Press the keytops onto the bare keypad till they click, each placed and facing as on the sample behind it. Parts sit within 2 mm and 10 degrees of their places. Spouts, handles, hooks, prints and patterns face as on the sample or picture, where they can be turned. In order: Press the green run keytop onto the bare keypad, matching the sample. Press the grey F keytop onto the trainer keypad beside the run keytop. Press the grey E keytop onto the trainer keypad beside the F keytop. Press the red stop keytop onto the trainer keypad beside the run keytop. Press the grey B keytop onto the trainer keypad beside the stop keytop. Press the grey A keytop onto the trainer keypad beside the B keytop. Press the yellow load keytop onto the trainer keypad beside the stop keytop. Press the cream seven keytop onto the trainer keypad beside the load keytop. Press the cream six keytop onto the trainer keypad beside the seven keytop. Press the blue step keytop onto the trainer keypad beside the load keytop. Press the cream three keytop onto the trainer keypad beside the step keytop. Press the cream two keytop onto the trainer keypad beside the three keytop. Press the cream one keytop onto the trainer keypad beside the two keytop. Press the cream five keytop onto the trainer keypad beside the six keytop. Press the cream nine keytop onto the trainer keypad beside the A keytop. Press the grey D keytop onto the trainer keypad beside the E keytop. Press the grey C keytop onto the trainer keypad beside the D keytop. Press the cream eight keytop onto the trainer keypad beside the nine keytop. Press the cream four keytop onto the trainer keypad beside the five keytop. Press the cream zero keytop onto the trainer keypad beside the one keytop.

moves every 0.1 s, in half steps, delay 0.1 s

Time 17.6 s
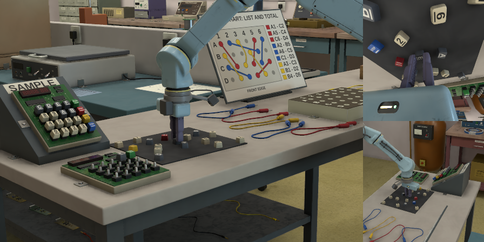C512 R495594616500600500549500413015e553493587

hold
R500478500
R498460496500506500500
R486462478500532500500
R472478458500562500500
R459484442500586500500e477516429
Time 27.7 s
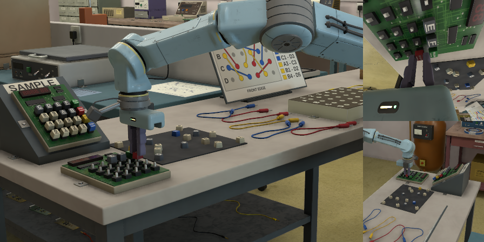C512 R471587565500600500434500575015e545516535

R497542499
R495550498
R495548498
R497526499e498516492
R498502501
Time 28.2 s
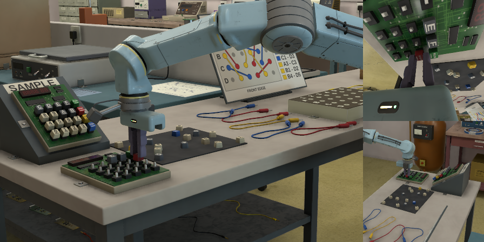C512 R471588565500600499434501575015e544517535

R500496500
hold
hold
R498496501500500500510
R498496501500500500509
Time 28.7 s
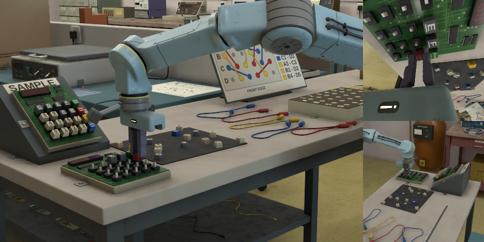C512 R471588565500600500434500575017e545517535

hold
hold
R502492499
R502476499
R509472518500506500500
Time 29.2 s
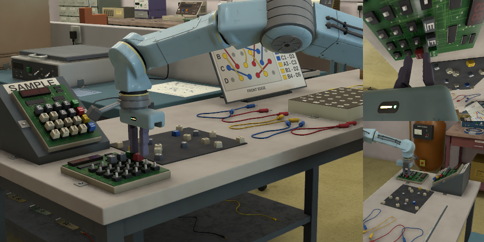C512 R471585565500600500434500575024e545515535

R521482550500516500500
R535496581500524500500
R544500599500528500500
R551502609500530500500
R551506609500532500500
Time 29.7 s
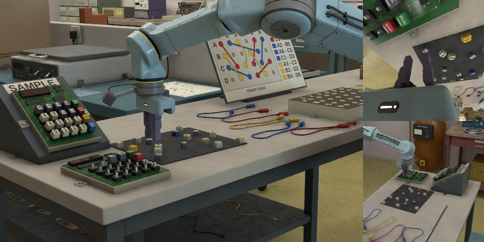C512 R480583584500600500450500587024e546510539

R549508610500532500500e491498539
R550512611500532500500
R550516611500532500500
R549514610500532500500
R549516608502532499500
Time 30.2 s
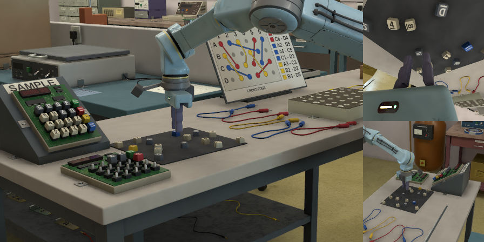C512 R495586614499600500479500598024e543509551

R547520604500530500500
R542520591500526500500
R534518570500520500500
R521512545500514500500
R510506524
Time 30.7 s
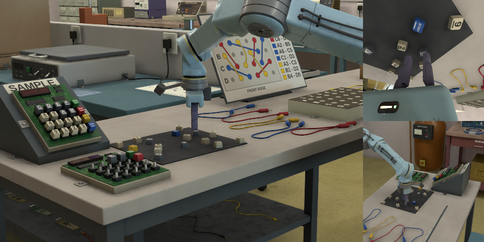C512 R507591639500600500504500600024e541512569

R505502509
hold
hold
hold
R499508498
R500516496
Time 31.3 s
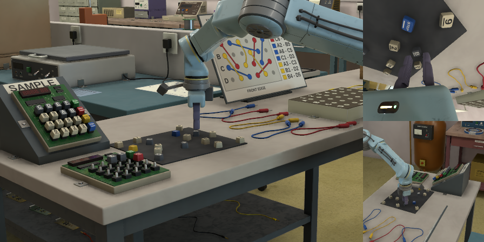C512 R507591640500600500504500600024e541513570

R500516496
R499510498500500500476
R500506500
R499502498
hold
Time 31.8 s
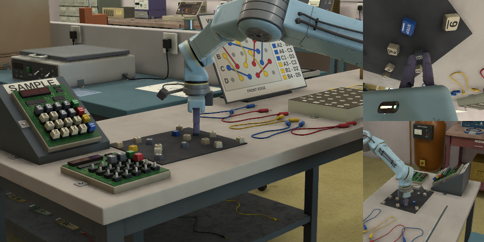C512 R507594639500600500504500600015e540514569

hold
hold
R500480500
R499460494
R484462465500492500500
